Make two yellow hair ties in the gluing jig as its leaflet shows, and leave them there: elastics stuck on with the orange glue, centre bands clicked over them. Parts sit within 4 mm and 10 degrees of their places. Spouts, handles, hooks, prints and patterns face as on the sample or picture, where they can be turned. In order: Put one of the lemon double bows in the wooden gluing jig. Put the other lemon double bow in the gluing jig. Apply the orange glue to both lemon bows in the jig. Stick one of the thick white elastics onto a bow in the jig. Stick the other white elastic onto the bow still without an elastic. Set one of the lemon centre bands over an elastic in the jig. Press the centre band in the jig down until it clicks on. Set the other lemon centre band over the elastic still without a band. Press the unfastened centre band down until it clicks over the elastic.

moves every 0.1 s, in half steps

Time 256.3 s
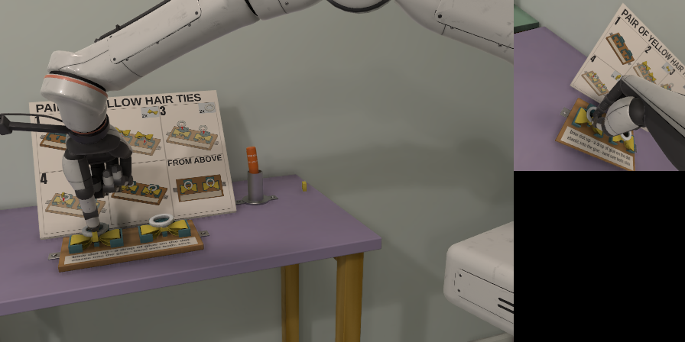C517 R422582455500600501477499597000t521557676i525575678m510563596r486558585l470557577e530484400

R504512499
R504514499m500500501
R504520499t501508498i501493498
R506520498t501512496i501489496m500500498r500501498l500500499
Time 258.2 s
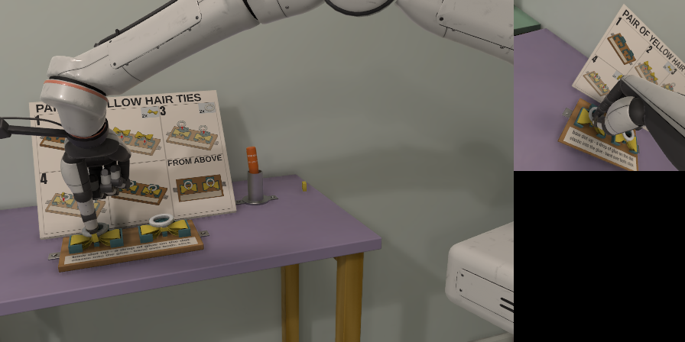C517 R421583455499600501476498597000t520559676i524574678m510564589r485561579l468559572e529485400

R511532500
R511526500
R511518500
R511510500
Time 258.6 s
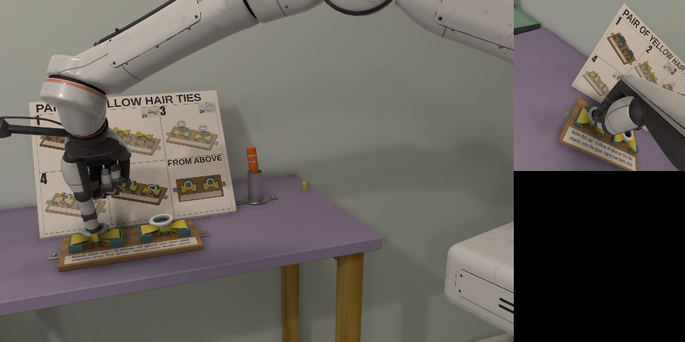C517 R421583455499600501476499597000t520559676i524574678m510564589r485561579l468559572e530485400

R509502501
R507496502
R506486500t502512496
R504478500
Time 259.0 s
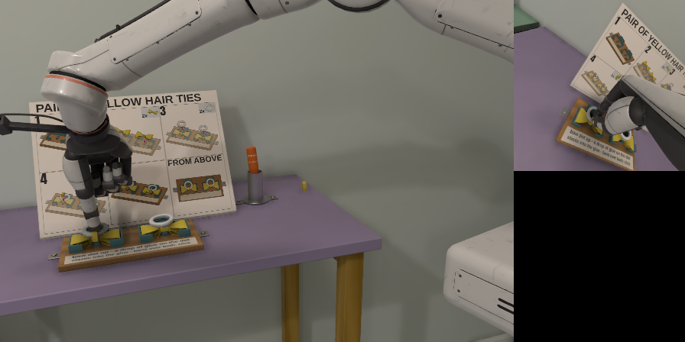C517 R422582455500600501477499597000t520559676i524574678m510564589r485561579l468559572e530484400

R502480499i502488495
R502490499
hold
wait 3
Rt502505499i501494499m500501497r500501498l500501498
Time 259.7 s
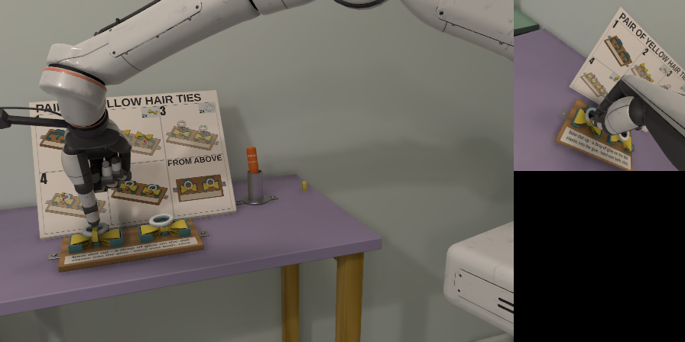C517 R422579455500600501477499597000t520559676i524574678m510564589r485561579l468559572e530483400

Rt501502499i500497499m500500501r500500501l501500501
Rm499499504r500498503l501498503
Rm499498507r500498505l501498505
Ri501497499m500499505r500498504l501498504
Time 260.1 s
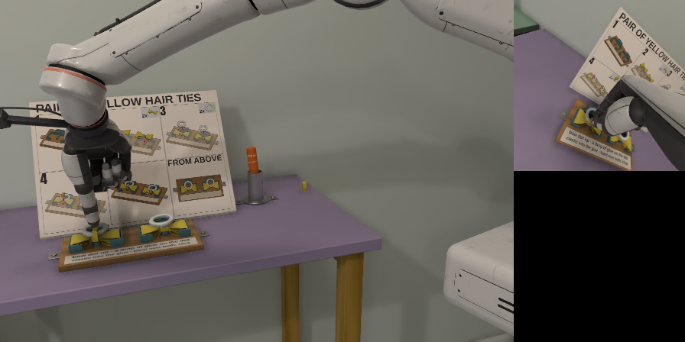C517 R422579455500600501477499597000t520558676i523575678m509563593r486560583l469558575e530483400

R504504500m500499504r500499503
R504508500t501503499
R504512500r500500501l501500501
R502510499
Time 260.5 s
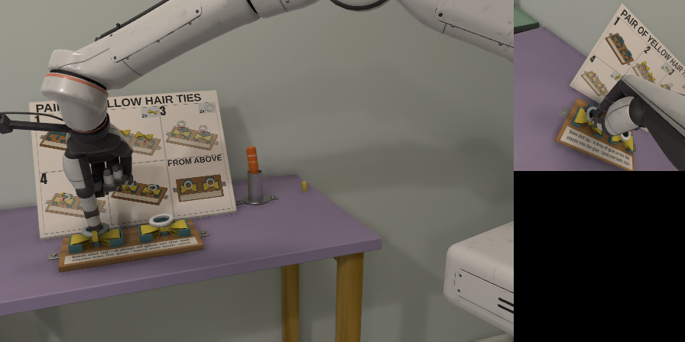C517 R422582455500600501477500597000t520558676i524575678m509562596r486559585l469557577e530483400

R502510499500494500500i500497499r500500501
R504508499500488500500
R506512498500490500500t502505499i501495499m500500501l501500501
R504518499t502510497i502490497m500500499r500500499l501500499
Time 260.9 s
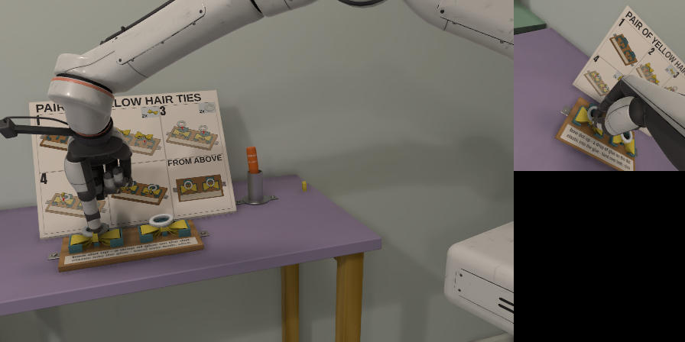C517 R422582455500600501471499596000t520558676i524575678m509562597r486559586l470557578e531482400

R503524497500498500500t502512496i502487496m500501497r500501497l500501497
R505532496m500500496r500501496
R507538497t503512496m500500496r500501496l500501497
R509544496m500501496r500501497l500501498
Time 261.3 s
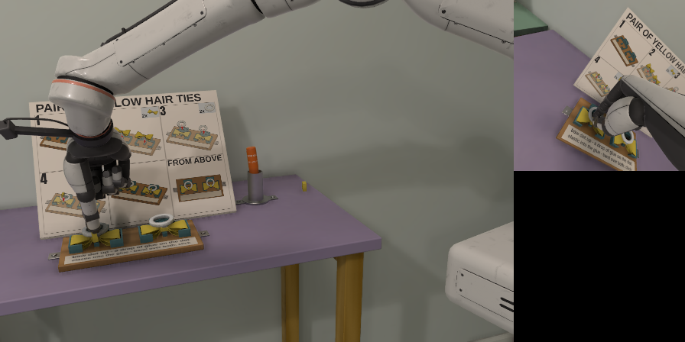C517 R421583455499600502470498595000t519559676i524574678m509562592r486560582l469558574e531482400

R509546496
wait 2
R512550497
R512552497t503513497i502487495m500500499r499501499l501501499
R512554497
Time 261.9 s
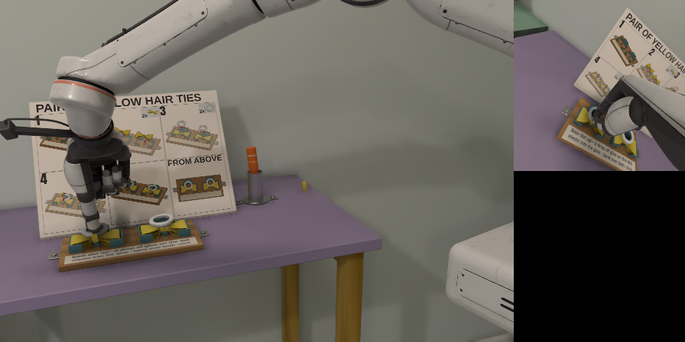C517 R421583455499600502470498595000t519559676i524574678m509564590r486561580l469559573e531482400

hold
R512554497
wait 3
R514554499
hold
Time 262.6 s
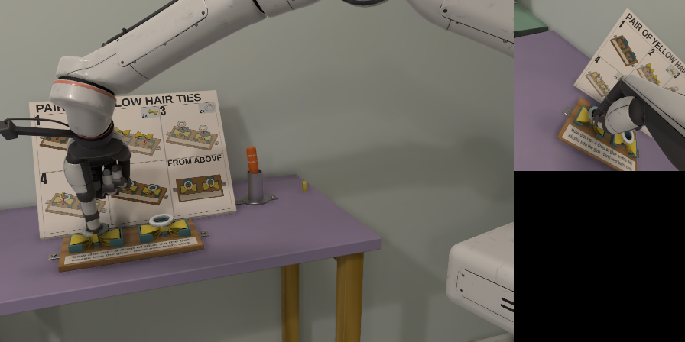C517 R421583455499600502470498595000t519560676i523575679m509564589r485561580l469560572e531482400

R514554499
hold
hold
R510530498t503508497i501490496m500500501l501499501
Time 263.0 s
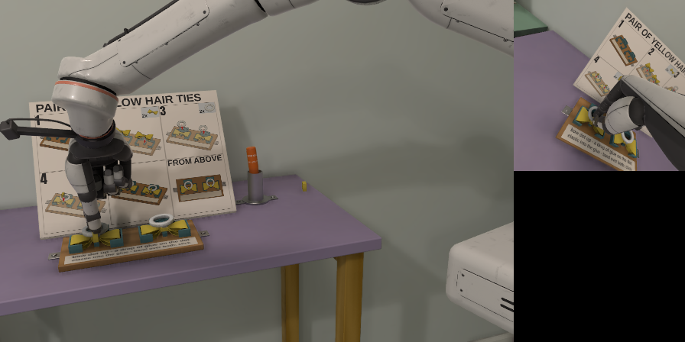C517 R422583455498600502470498595000t519560676i524575678m509564589r485561580l469560572e531482400

R507506502t503494500i500505500m500500503r500498505l500500503
R505476502t502479501i498518501m500498509r501495508l502496507
R510446505t503481501i498521501m500498514r500498507l501498506
R537432522504502505500t500480500i498518500r500499504
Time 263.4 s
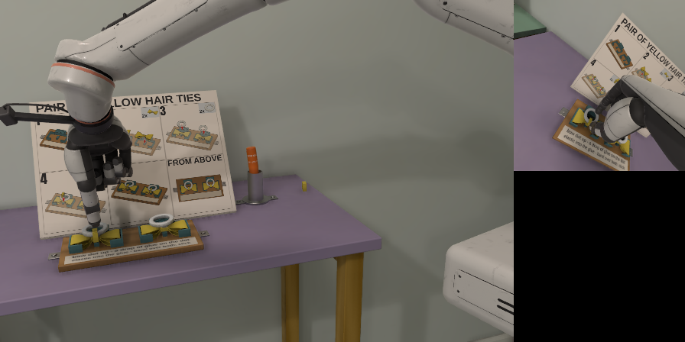C517 R423576456500600502470498595014t522542677i522592679m509561601r486558588l470557579e532479400

R567442540506504509500i499511499m500500507r500500503l500499502
R587454552506504510500r500500503l500500502
R590458553509504512500r500500503l500500502
R591462552511506511500r500500503l500500502
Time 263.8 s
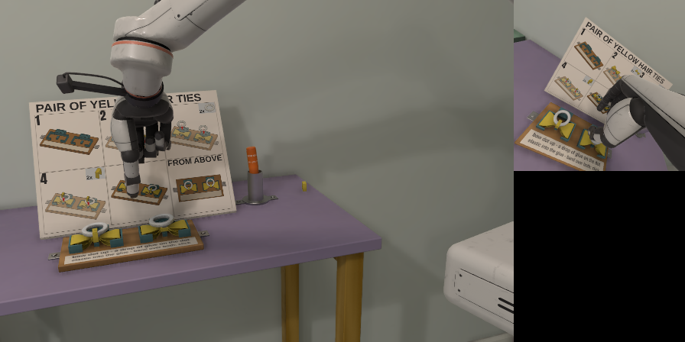C517 R440566467491599508473490596026t521533676i521600678m509562605r486558591l469557582e546461401

R591462552508506510500r500500503l500500502
R589464551508504510500l501500502
R590462555510504509500r500500501l501500502
R590462553510504509500l501499501
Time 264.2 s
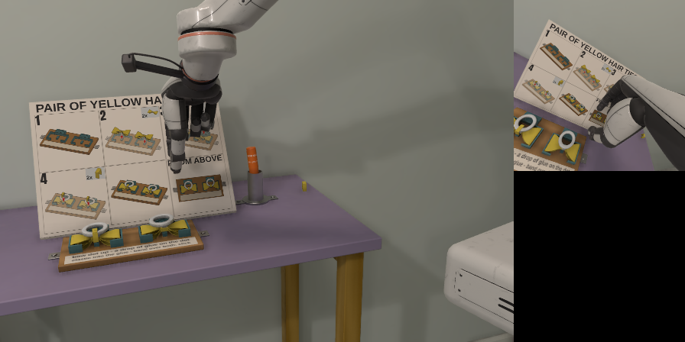C517 R457559478484598514477483596027t521533676i521600678m509562605r486558594l470556584e560448402

R590462553508506510500
R590462553508506510500
R590464553508504510500
R589468555507506508500
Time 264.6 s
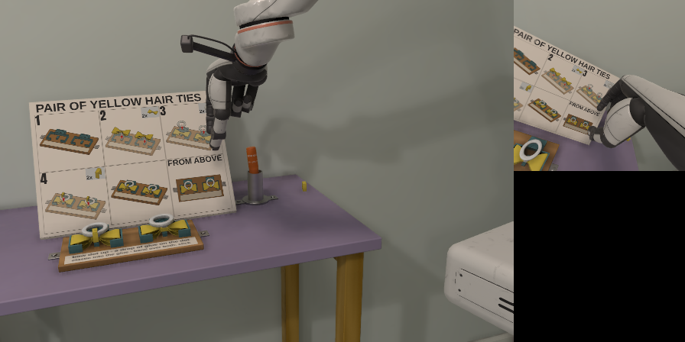C517 R478550491476595521482475595027t521533676i521600678m509562605r486557594l470555584e575440401

R589476557507506506500
R588490560504508499500
R587504562500510494500
R580522565495510487500
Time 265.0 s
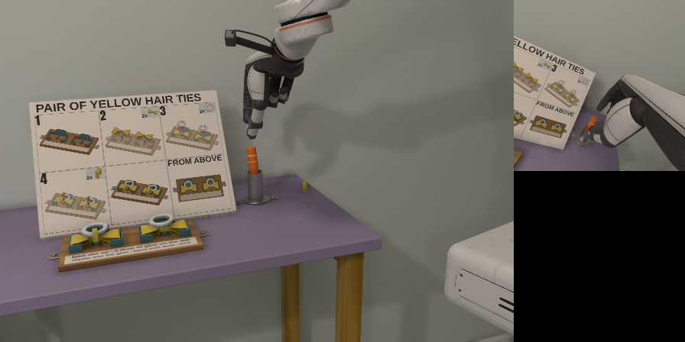C517 R496549505479595523487474596027t521533676i521600678m509562605r486557594l470555584e583437402

R573536566492510480500
R565550562488510475500
R560558560486512471500
R558564561486512469500
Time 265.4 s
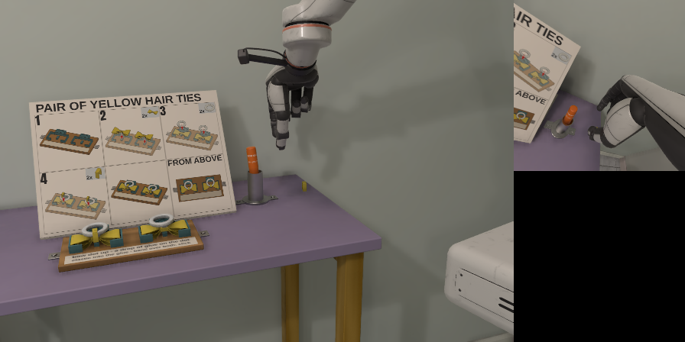C517 R511561518499599514491486599027t521533676i521600678m509562605r486557594l470555584e579442412

R556566560486512469500
R553566559486512471500
R552568555487510473500
R539572538490508480500
